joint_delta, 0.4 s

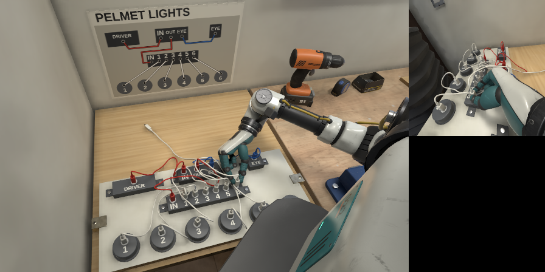R joints -7 43 107 103 -87 -21, 267 -217 66, -58 50 -64, 63 78 4, 0, tips 16 35 124, 16 55 126, 6 45 63, -10 43 56, -22 42 51. Torso joints 455. Base. Camera 112 157 677, 40 -54 -74, -78 -63 4

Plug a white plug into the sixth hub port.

R502490487490493489499t503530487i506470485m500500500r500500501l500500500
